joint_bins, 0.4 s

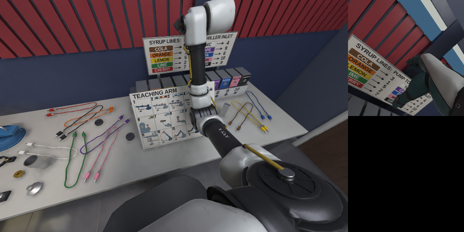R joints 58 16 109 0 -91 3, 594 -363 443, 58 -23 -78, 78 -13 62, 96, tips 15 -12 123, 21 106 124, 4 106 125, -13 107 122, -28 104 102. Torso joints 353. Base. Head -25 48. Camera 78 -40 600, 58 -28 -76, -42 -91 1

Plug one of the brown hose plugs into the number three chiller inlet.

128 127 128 127 128 128 255 128 128 128 128 128 128 128 128 128 128 128 128 128 128 128 128 122 98 135 128 128
